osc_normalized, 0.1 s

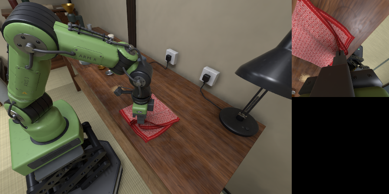R 339 -250 849, 0 0 -100, -71 -71 0, 2. Camera 132 -516 1295, 47 56 -68, 78 -62 3

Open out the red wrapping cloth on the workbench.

[-0.005, 0.019, 0.034, 0.000, 0.000, 0.000, 0.90]
